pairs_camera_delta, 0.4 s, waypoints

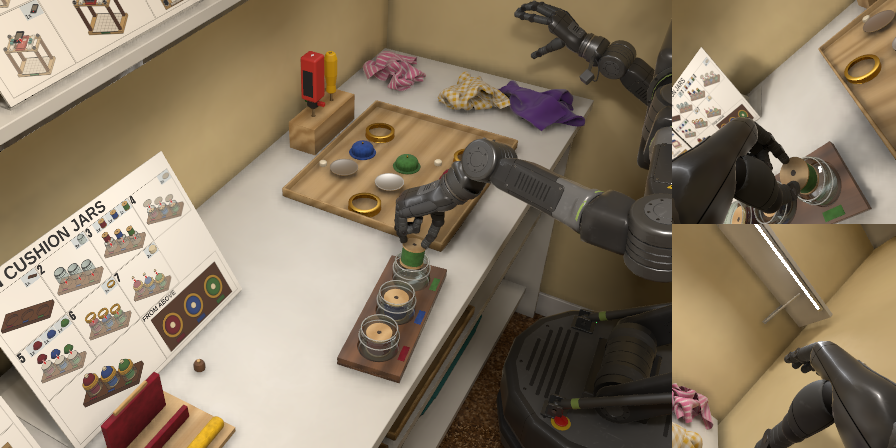R 470 -465 1921, -70 -5 72, -43 -77 -48, 96, tips 15 -12 123, 21 106 124, 4 106 125, -13 107 122, -28 104 102. L 141 27 1417, -7 82 57, 95 24 -22, 14, tips 15 -26 125, 15 -65 125, 7 -44 68, -10 -41 61, -22 -40 55. Base. Camera 1025, 0 -78 -63

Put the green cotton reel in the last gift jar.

R: position x=+0 y=+0 z=+0 rotation rx=-0.1 ry=+0.0 rz=+0.0 thumb thumb_x=+0 thumb_y=+0 thumb_z=+0 index index_x=+0 index_y=+0 index_z=+0 ring ring_x=+0 ring_y=+0 ring_z=+0 | L: position x=+1 y=+30 z=+24 rotation rx=+0.1 ry=+0.0 rz=+0.0 grip=-14 thumb thumb_x=+0 thumb_y=-5 thumb_z=-1 index index_x=+1 index_y=+5 index_z=-1 middle middle_x=+0 middle_y=+0 middle_z=+1 ring ring_x=+0 ring_y=+1 ring_z=+1 little little_x=+0 little_y=+0 little_z=+0
